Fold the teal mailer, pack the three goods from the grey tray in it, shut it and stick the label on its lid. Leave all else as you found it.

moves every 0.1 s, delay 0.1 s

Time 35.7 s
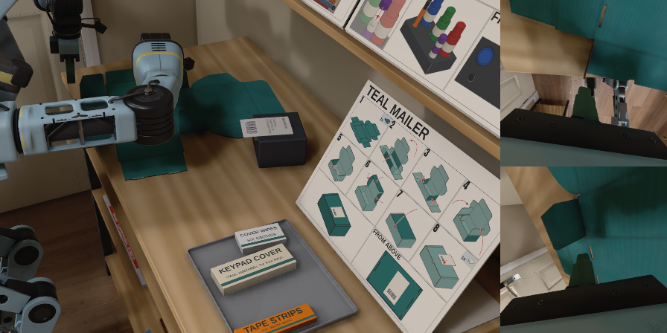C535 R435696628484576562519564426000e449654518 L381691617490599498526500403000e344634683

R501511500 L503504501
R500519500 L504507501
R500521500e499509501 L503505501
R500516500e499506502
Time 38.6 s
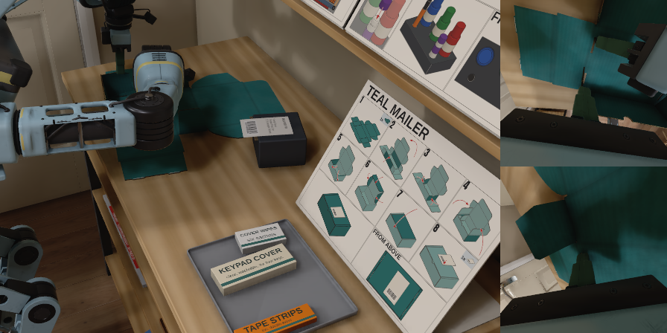C535 R436704628484576563519565427000e449657518 L413689626490600498526500403000e358635676

R509478467
R512467461
R512467462498500500500
R517472464494499500500
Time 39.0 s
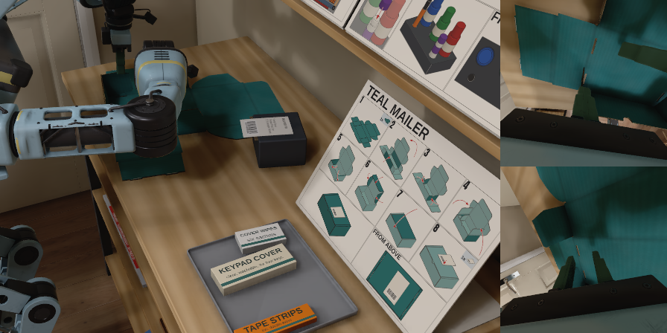C535 R439694615484576563519565426040e452653506 L413689626491600498526500403000e358635676

R523478465490499501500
R528485466483498501500
R532492468477497501500
R534494470475496502500e497477520
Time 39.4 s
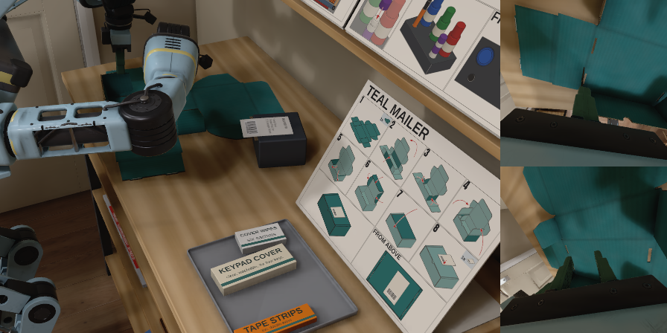C535 R449686600482587547520550416040e452646498 L413689626491600498526500403000e358635676

R535495470474497502500
R534495471474497501500
R531497473475497502500
R526506477479497506500
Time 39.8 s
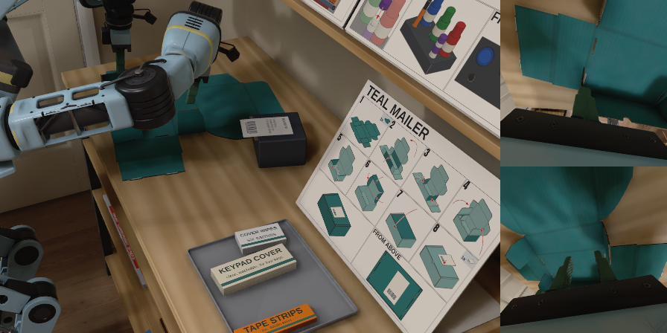C535 R464684587477597511523516404040e451638508 L413689626491600498526500403000e358635676

R519514482484497510500
R510512490491498508500
hold
hold
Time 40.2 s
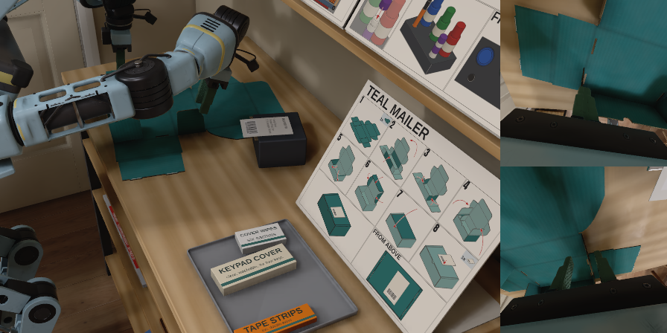C535 R470688581466594492525501403040e448640520 L413689626491600498526500403000e358635676

hold
hold
R497509499498501503500
R493518497497501507500
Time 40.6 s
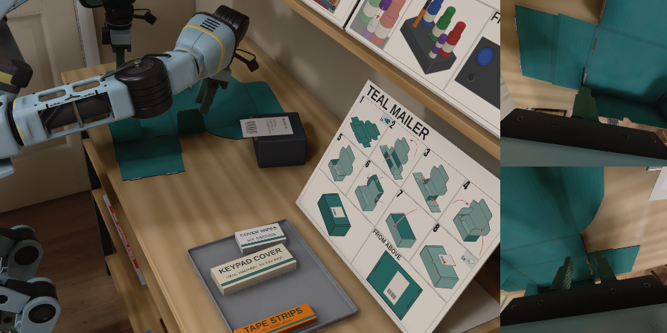C535 R470689580465593491525500403040e448641521 L413689626491600498526500403000e358635676

R492523496498501509500
R492520496498501509500
R495512498
hold
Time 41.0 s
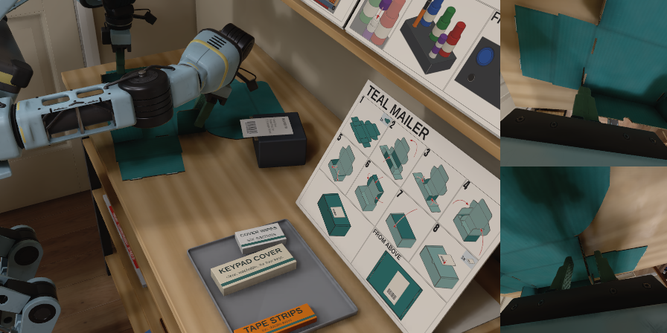C535 R467697579455588489524500403040e448647522 L413689626491600498526500403000e358635676

R500500500500500500500
hold
R500500500500500500460
hold
hold
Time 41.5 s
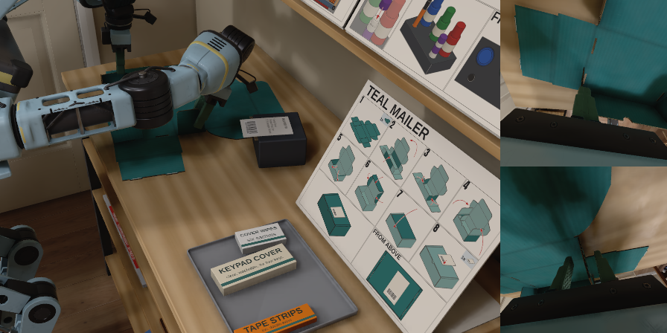C535 R466697579455588489524500403027e448648522 L413689626491600498526500403000e358635676

hold
hold
R501501500
hold
hold
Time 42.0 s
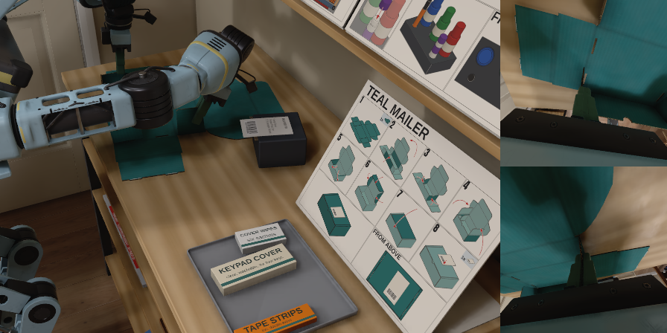C535 R466697579455588489524500403002e448648522 L413689626491600498526500403000e358635676

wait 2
R499498499501500492500
R497495498503500485500
R496493498505500482500
R495494498505500481500
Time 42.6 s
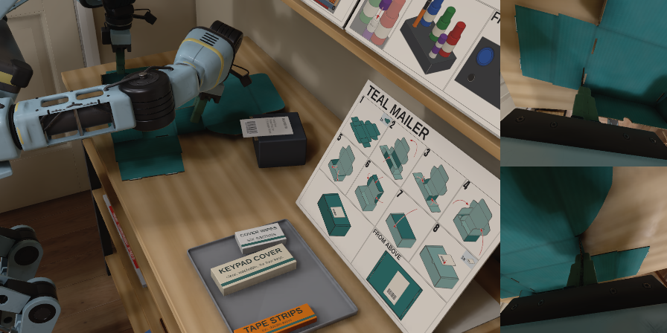C535 R465696579467594492524500403002e450645516 L413689626491600498526500403000e358635676

R495494498505500481500e503480475
R495494497505500481500e501481478 Le500500500
R494495497505500481500
R494496498505500480500
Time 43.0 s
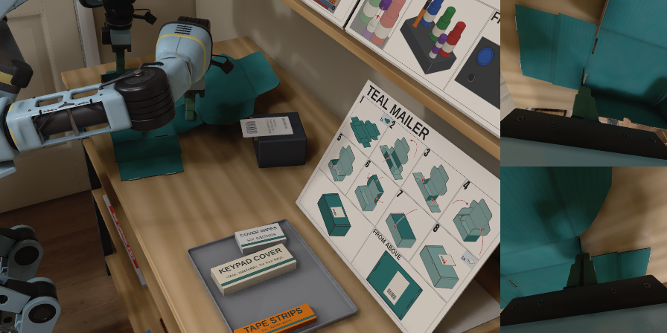C535 R462693578497600500523501403003e451636503 L413689626491600498526500403000e358635676

R493497498504500480500
R493496498504500481500
R492497498505499481500
R492498498505499482500
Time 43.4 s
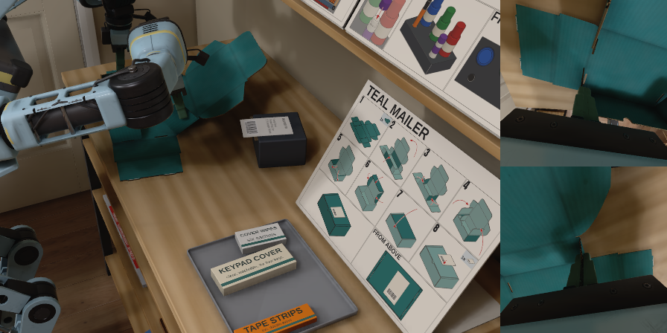C535 R459691577522597506523500403003e450632499 L413689626491600498526500403000e358635676

R492499498504500482500
R492499498504500482500
R492500498504499481500
R492501497505499482500
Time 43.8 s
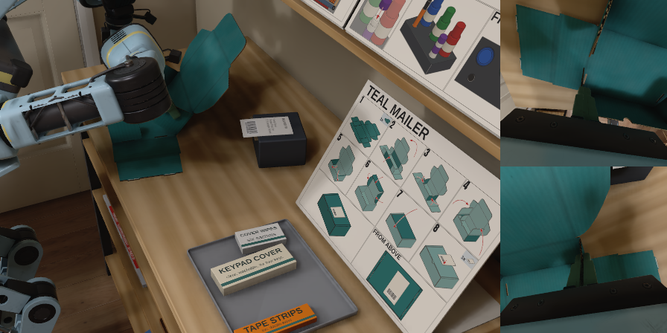C535 R455691576548587512523500403003e450629497 L413689626491600498526500403000e358635676

R492502497504500482500
R492503498504500482500
R492504498504500482500
R493505498504500483500
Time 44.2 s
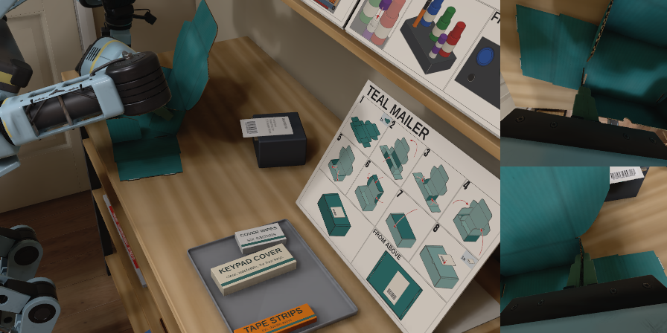C535 R451691575573566519524501403003e449629504 L413689626491600498526500403000e358635676

R493506498504500483500e497504526
R494507498503500484500e493500531
R496506498502501491500e494499522
R500504499500501498500e498501507
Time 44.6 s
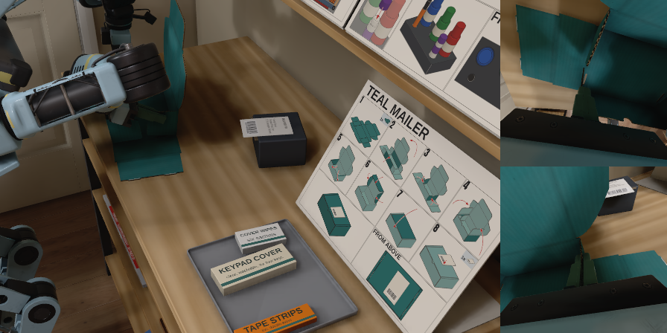C535 R448692575586546522524501403002e447628515 L413689626491600498526500403000e358634676

hold
hold
L497495514497500499500
L496486530494501498500
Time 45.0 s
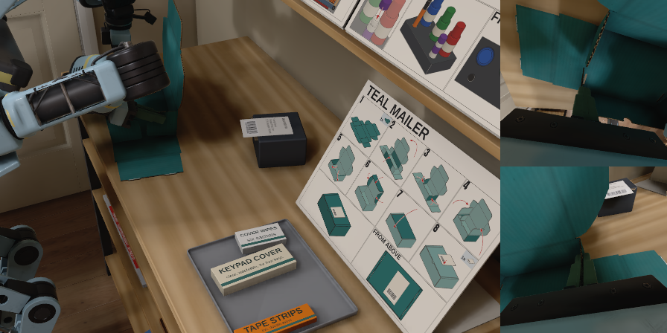C535 R448692575586546522524501403002e447629515 L413689626490600497525500403000e358635676

L496487542490500495500
L498495545487500493500
L498500548487500493500e463513517
L498501548487500493500e466510513
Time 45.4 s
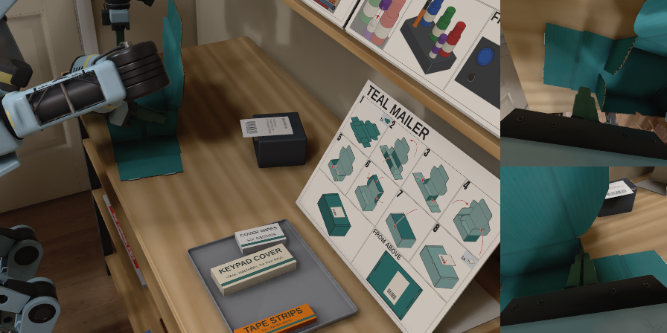C535 R448692575586546522524501403002e447629515 L412685645498598481525482405000e344638684

L499502548487500493500
R501504499500500500500 L499505546487500493500
R502504497504500501500 L499516537490500494500
R502504495509501503500 L500528525494500496500
